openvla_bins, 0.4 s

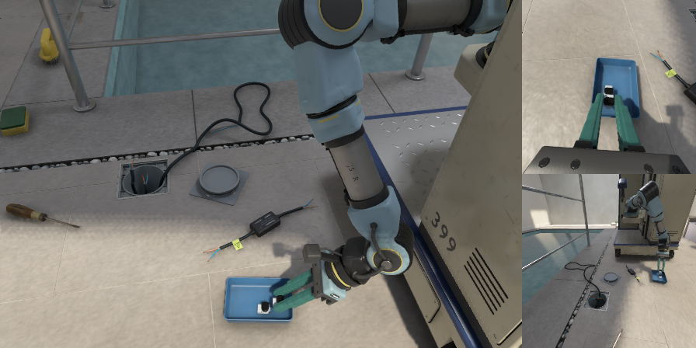R 38 236 773, -67 51 54, 3 -71 70, 19. Camera 759, 0 -71 -71

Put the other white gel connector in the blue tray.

129 139 138 129 128 128 108
